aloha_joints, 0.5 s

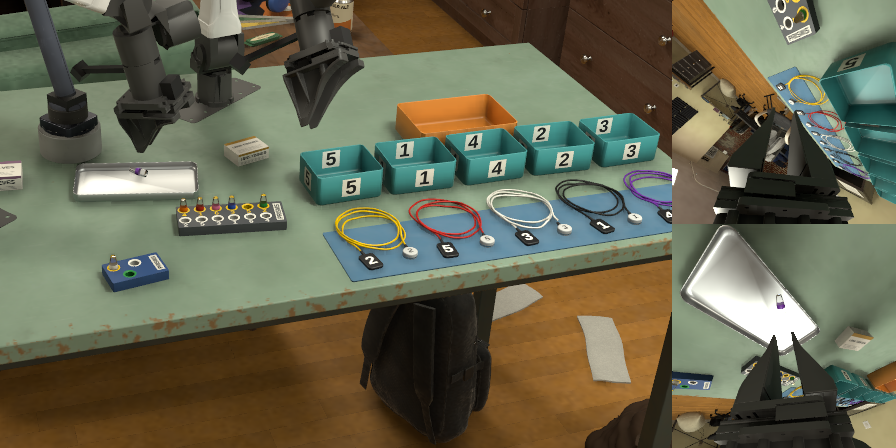R joints 67 4 112 52 95 54, 163 -4 69, 17 16 -97, -22 97 12, 20. L joints 24 -2 110 29 82 34, 404 94 147, 56 -39 -73, 2 89 -46, 23. Camera 1239 -1146 882, -45 72 -52, 83 55 5
[0.421, -0.030, 1.924, 0.507, 1.440, 0.597, 0.31, 1.173, 0.072, 1.949, 0.906, 1.665, 0.950, 0.26]

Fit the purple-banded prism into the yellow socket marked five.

[0.418, -0.092, 1.996, 0.421, 1.494, 0.831, 0.31, 1.198, 0.103, 1.991, 0.866, 1.671, 1.030, 0.26]
